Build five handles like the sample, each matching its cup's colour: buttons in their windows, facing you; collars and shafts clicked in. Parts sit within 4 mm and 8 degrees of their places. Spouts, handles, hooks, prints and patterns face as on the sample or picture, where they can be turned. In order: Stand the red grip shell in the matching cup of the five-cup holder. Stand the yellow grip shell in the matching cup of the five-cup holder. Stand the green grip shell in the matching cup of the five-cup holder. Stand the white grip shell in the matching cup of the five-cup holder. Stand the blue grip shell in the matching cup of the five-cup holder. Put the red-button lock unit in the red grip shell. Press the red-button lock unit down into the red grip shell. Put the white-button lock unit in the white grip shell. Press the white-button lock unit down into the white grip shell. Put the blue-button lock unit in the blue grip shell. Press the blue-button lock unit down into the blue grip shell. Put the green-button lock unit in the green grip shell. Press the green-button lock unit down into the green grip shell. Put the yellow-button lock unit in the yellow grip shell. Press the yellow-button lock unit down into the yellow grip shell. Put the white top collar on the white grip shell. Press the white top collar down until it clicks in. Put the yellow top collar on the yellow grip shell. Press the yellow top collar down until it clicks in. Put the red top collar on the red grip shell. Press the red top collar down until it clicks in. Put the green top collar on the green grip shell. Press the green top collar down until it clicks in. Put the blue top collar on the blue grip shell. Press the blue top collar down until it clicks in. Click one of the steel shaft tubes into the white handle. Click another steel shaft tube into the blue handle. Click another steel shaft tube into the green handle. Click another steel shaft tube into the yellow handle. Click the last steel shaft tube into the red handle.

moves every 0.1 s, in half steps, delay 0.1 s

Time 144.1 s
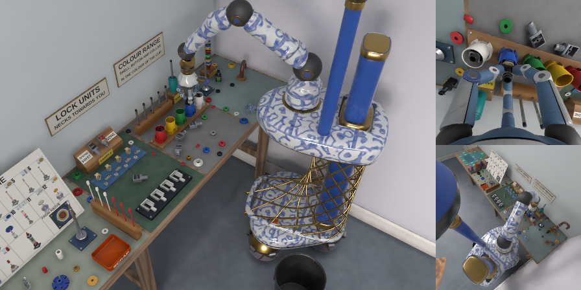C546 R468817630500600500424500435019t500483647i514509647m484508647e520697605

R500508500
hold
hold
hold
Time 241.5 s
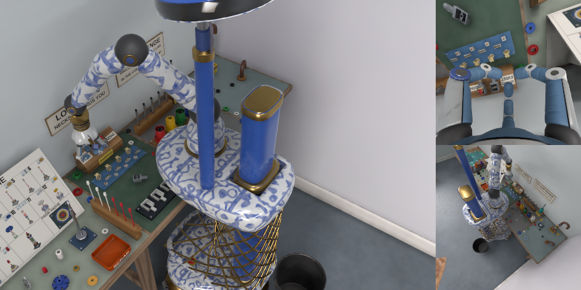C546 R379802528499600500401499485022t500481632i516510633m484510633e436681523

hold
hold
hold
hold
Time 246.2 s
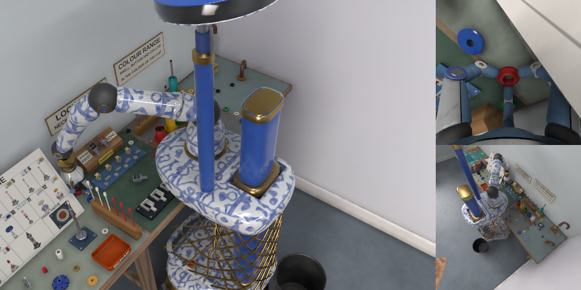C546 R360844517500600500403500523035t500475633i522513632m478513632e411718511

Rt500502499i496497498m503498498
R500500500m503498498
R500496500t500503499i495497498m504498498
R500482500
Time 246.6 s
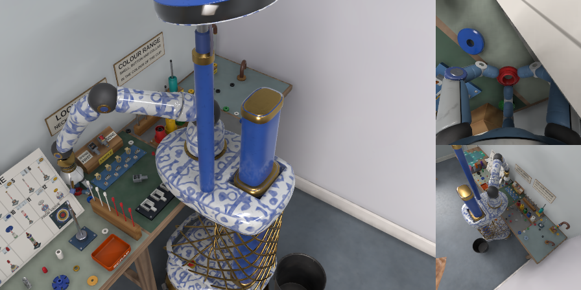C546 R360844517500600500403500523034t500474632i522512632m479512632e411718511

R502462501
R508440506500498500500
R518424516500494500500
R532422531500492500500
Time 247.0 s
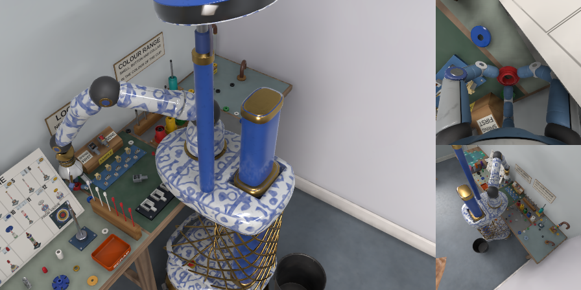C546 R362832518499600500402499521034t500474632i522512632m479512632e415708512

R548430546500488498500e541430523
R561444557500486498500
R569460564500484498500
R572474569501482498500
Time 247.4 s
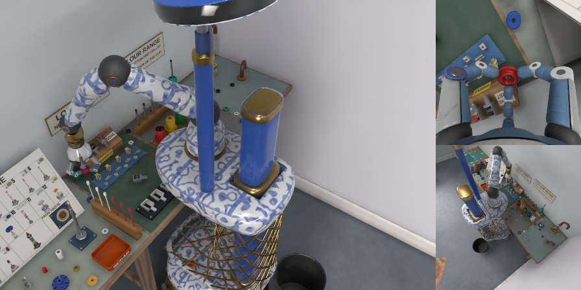C546 R372820528499600500401499513034t500474632i522512632m479512632e422696517

R575486572501482498500
R577494572500482498500
R577498572500482500500
R575498571502482500500
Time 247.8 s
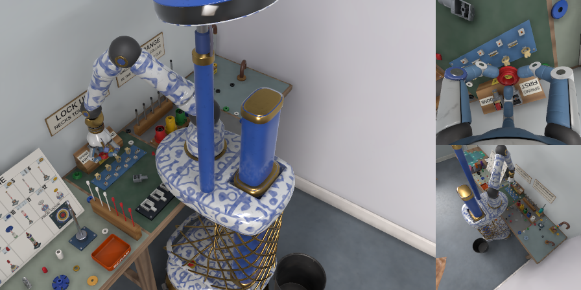C546 R391817545499600499400499497034t500474632i522512632m479512632e431685532

R575498571501482498500
R576498570501482498500
R577498572500482498500
R576500570500482498500
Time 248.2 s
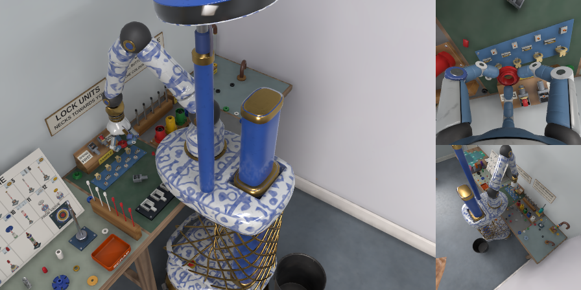C546 R405817558499600500401499485034t500474632i522512632m479512632e437682541

R575500572502482500500
R575500572502482500500
R576500570500482498500
R572502567500482498500
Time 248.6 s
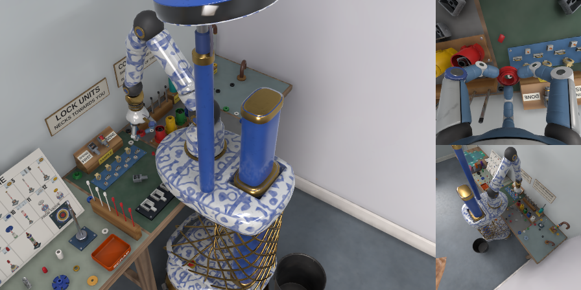C546 R422817574499600500404499471034t500474632i522512632m479512632e446679554

R564506561502484500500
R553508549502488500500
R539508536501492498500
R524508523500494498500t500503498m503497498
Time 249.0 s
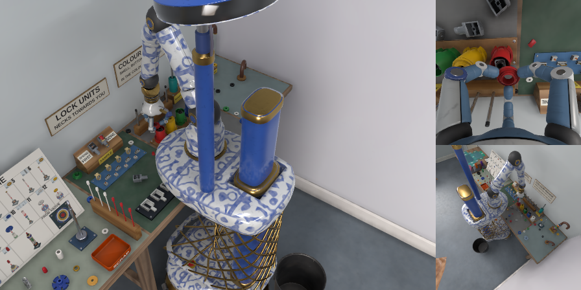C546 R435818586500600500408499461034t500474632i522512632m479512632e454680564

R511506512
R505504503
R502502500502500500500
R500500500
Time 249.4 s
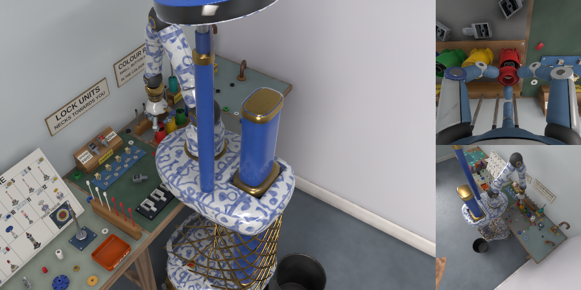C546 R437820588500600499409500459034t500474632i522512632m478512632e456681568

hold
hold
hold
R501502496
R501506494
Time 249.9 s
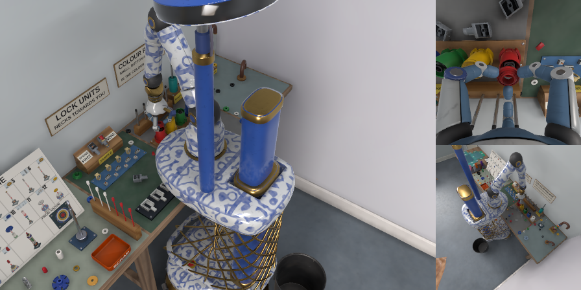C546 R437820588500600500409500459034t500474632i522512632m478512632e455681567

R501510494
R500514498
R500516500
R500516500
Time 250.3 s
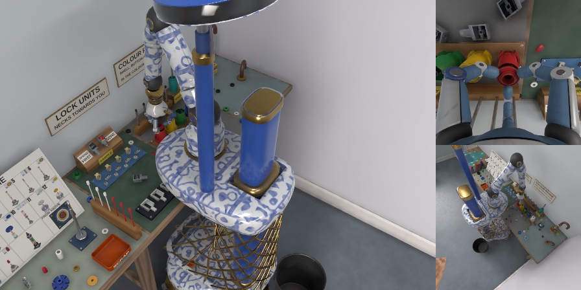C546 R437823587500600500409500459034t500474632i522512632m478512632e453683569

hold
R500502500
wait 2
Rt500502499i497498499m503499499
Rt500501500i499499500m501500500
Rt500499500i501500500m499500500
Ri501501500m499501500
Rt500498500i502501500m498501500
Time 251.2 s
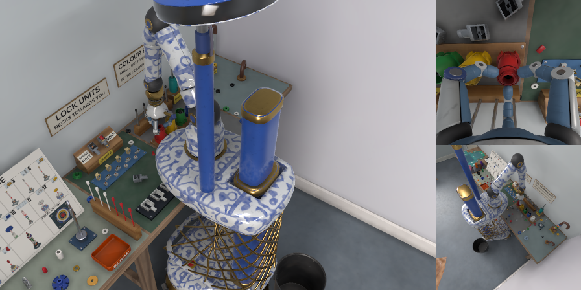C546 R437824587500600500409500459038t500472632i523513632m477513632e453683569

Rt500498500
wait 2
R500498500i501501500m499501500
R500492500
R500484500
R500478500t500500501
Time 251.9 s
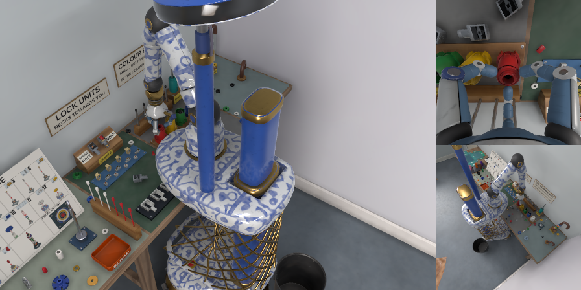C546 R437823587500600500409500459041t500471632i524514632m476514632e453683569

R500480500m500501501
R500488500
hold
hold
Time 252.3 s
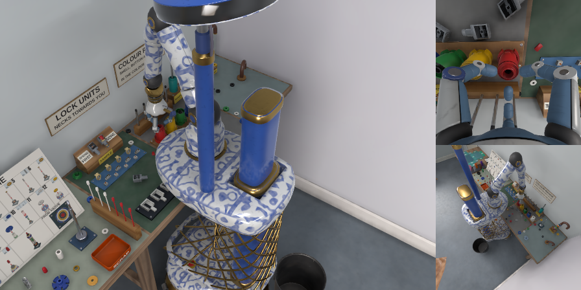C546 R437820587500600500409500459041t500471633i525514632m475515633e455680567

Rt500503500i498499501m503498500
Rt500506500i496498501m505497500
Ri496498500
Rt500504500i495497500m505497500
Rt500503500i495497500m505497500
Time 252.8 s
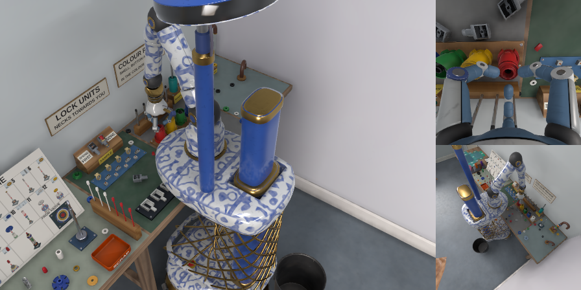C546 R437820587500600500409500459033t500476633i522513633m479512633e455680567

Rt500503500m505497500
Rt500503500i495497500m505497500
Rt500504500i495497500m505497500
Rt500504500i495497500m505497500
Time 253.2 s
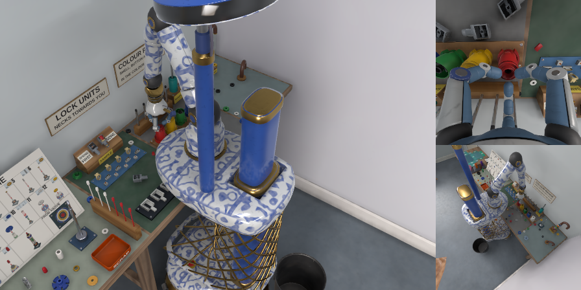C546 R437820587500600500409500459022t500480633i517510633m485509633e455680567

Rt500504500i495497500m505497500
Rt500504499i495497499m505497499
Rt500505499i495497499m505497499
Rt500505500i495497500m505497500
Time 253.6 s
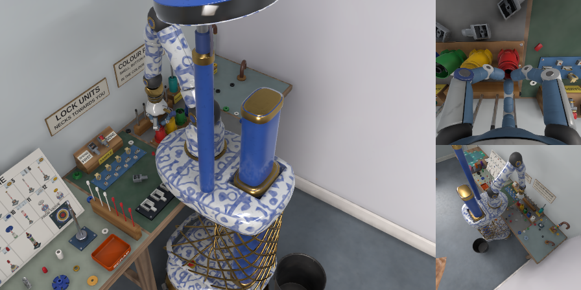C546 R437820587500600500409500459010t500485633i511506633m491506633e455680567

Rt500504500i496497500m504497500
Rt500504500i496497500m503498500
Rt500505500i496498499
Rt500505500
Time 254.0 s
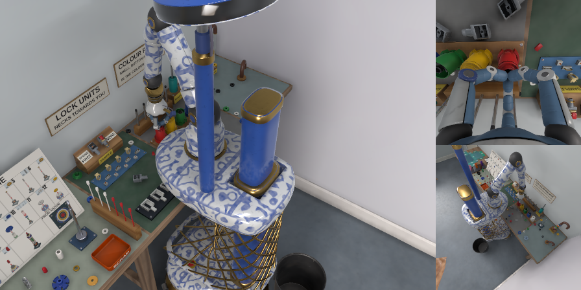C546 R437820587500600500409500459000t500490633i507503634m494503634e455680567

Rt500501499i497499498m503499498
Rt500503498i494497496m506497496
hold
Rt500503498
hold
R502502500
R502506500
R500512500
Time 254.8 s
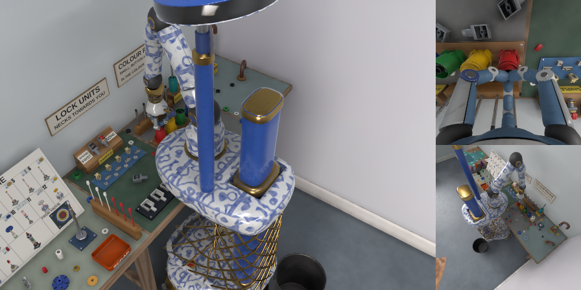C546 R437820587500600500409500459000t500492633i507503634m494503634e455681567

R500516500
R500516500
R502522500
R500526500
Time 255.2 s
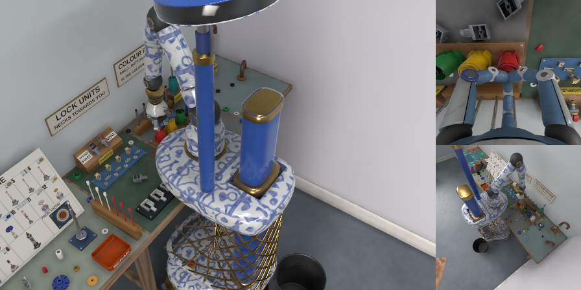C546 R437822587500600500409500459000t500492632i506503632m494502632e454682568

R500528500
hold
hold
R500510500
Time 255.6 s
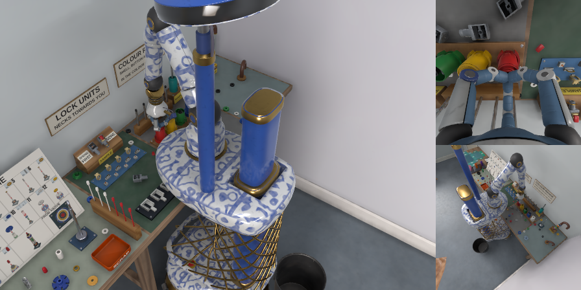C546 R437822587500600500409500459000t500492631i506502631m494502631e454682569

R500494500t500500502i499501502m501500502
R500486500t500503501i497500501m502500501
R497482497t500501500i498500499m502500499
R482480476500504502500t500503498i495497497m505497496
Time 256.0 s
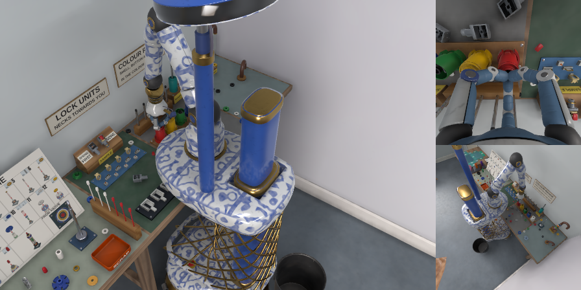C546 R437819587500600500409500459000t500492633i507504634m493504635e455680566

R465482455503508505500i495497496m506497496
R471488464
R490496486500502502500
hold
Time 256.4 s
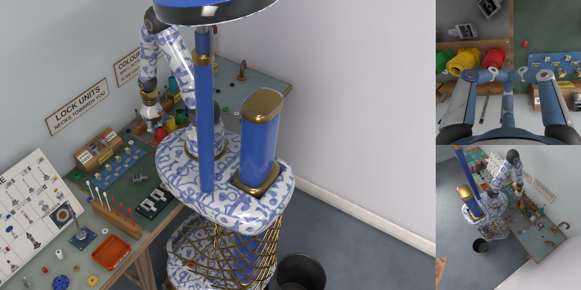C546 R432817580498600502407499462000t500492633i506503634m494503634e453678561

hold
hold
R497500495
R488500484500502502500
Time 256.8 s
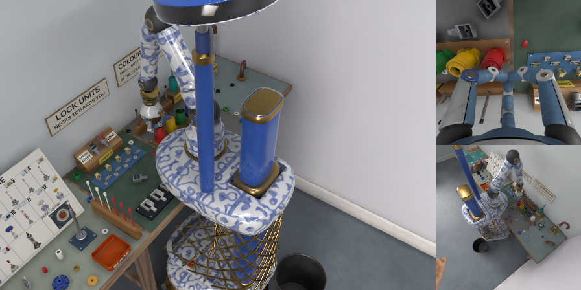C546 R432817580498600502407498462000t500492633i506503634m494503634e454678561

R471502464503506503500m505497496
R456504445505510505500
R441504428506512507500i496498497
R431504420506514509500
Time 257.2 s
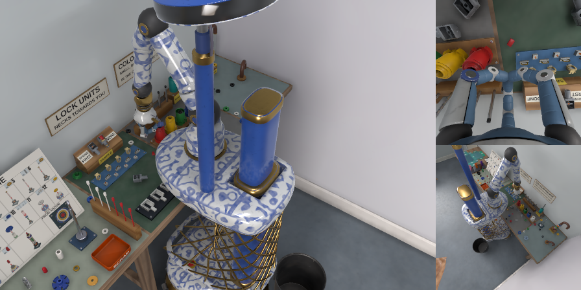C546 R423818569494600505405496468000t500492633i506503634m494503634e447678551

R425506419508516508500
R422506422508516508500m504497496
R419506427508514508500
R414504432508514508500t500502498
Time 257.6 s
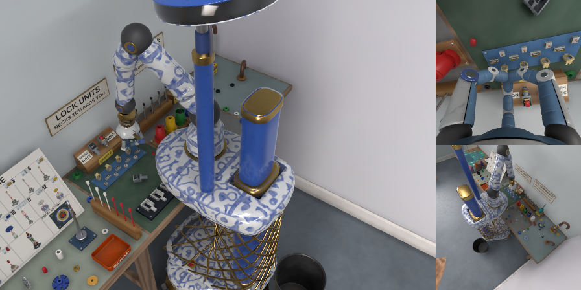C546 R405819553490599513402492480000t500492633i506503633m494503634e436681530

R407504438508514508500i497498497
R404506445508514508500
R402508453508514508500m504498497
R399510458508514508500
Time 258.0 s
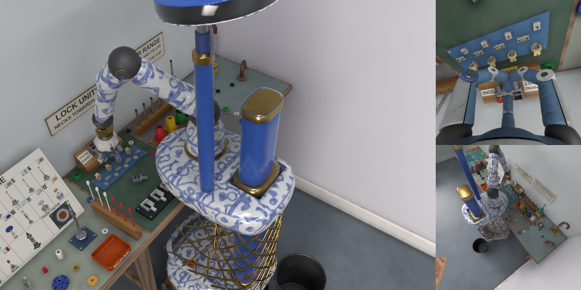C546 R387820543487597519401489489000t500492632i506503633m494503633e431687514

R399516465510514506500
R400524469510514506500
R411532474508512506500t500502499
R428540482506510507500
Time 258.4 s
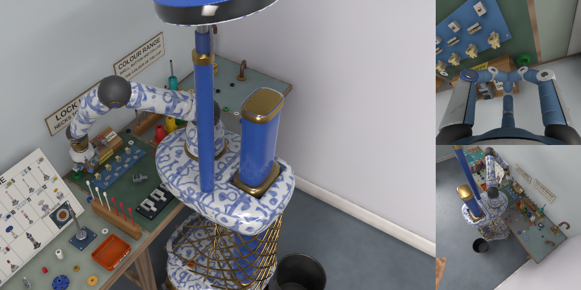C546 R365824535486595527401486499000t500492632i506503633m494503633e424701498

R452542489503506505500
R474538496
R490524500500500502500e492526492
R497512503e498514492
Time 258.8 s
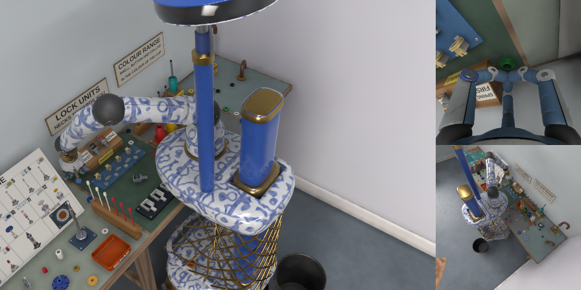C546 R356833533485594530401483503000t500492632i506503633m494503633e418715493

Re500504498
R500500502500500500500m503498497
hold
R502500500
hold
Ri497498498
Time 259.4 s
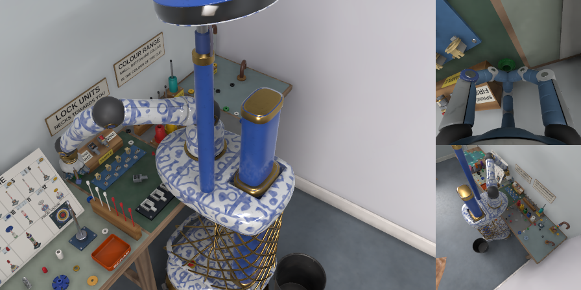C546 R356833533485594530402483503000t500492632i506503633m493503633e418716492

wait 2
Rt500500501i501500500m500500501
Ri500499500m500500501
Ri499500500
Rt500501501i499500500
Ri499500500m501500500
Rt500501501
Rt500501501
Ri499499500m501499500
Rt500501501
hold
Rt500501501i499499500m501499500
hold
R499500502t500501501i499499500
R497502511m501499500
R493506520t500501501i499499500
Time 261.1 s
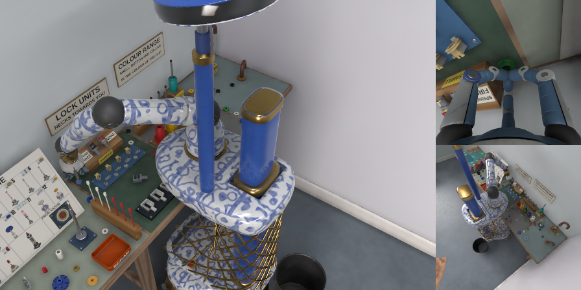C546 R356833534485594530402483503001t500492637i508504636m492504636e418716492

R493508520
R495510515t500501501i499499500m501499500
R498510509
R501508504t500501501i499499500m501499500
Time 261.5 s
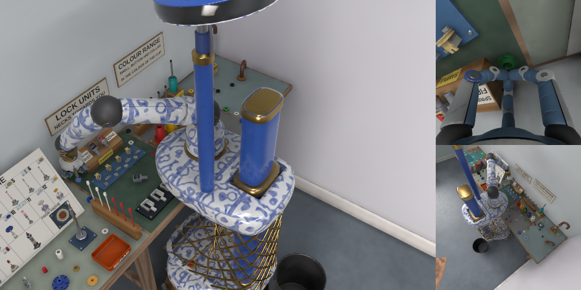C546 R355835537485594530401483503001t500492638i508504637m492504637e416718495

R500506500m501499500
R500504500t500501501i499499500
Rt500502500m501499500
Rt500502500i499499500
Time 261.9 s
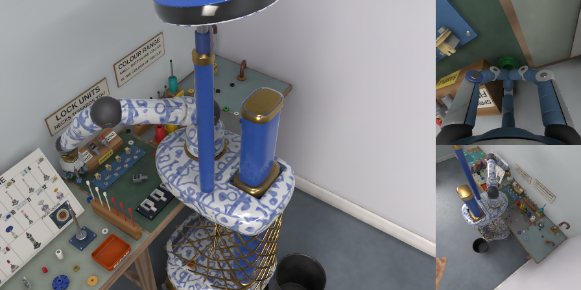C546 R355837538485594530401483503001t500493640i508505638m492505639e415719496

Rt500502500m501499500
Ri499499500m501499500
Rt500502500i499499500m501499500
Rt500501501i499499500m501499500
Ri499499500m501499500
Rt500501501i499499500m501499500
R500500500t500502501i498498500m502498500
R500504500t500502501i498498500m502498500
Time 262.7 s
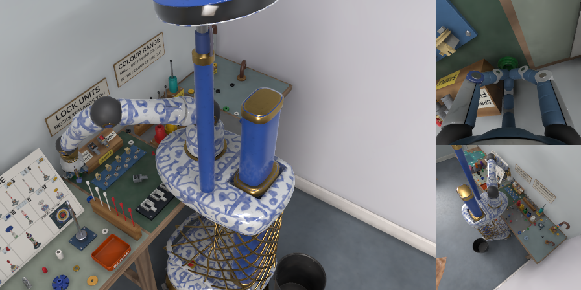C546 R355837538485594530402483503001t500494642i508505640m492505641e415719496

R500508500t500502501i498498500m502498500
R500510500t500500502i498498500m502498500
R500510500i498498500m502498500
Rt500499502i498498500m502498500
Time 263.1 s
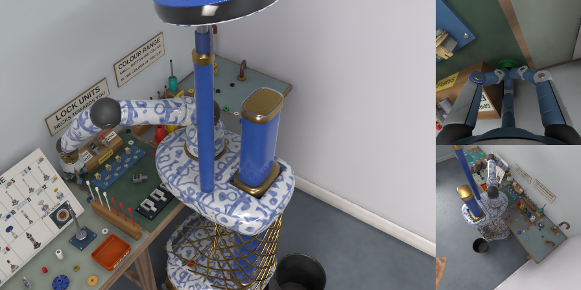C546 R354838538485594530402483503001t500494644i508505641m492505642e415720496

R500500500i498498500m502498500
Rt500498502i498498500m502498500
Rt500498502i498497500
Rt500499501m502498500
Ri498497500
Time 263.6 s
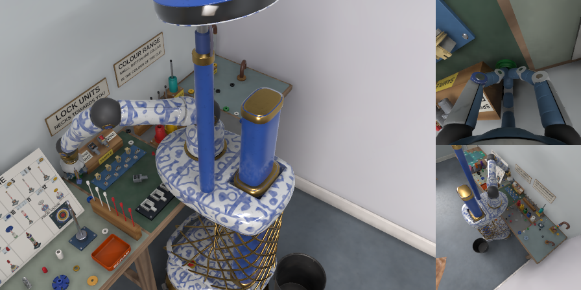C546 R354838538484594530402483503000t500492647i506504642m492504644e415720496

Rm503499500
Ri498497500m503499500
R504502499
R505502495i498498500m502499500
R507502488i498498500m501500501
R508502482i497498500
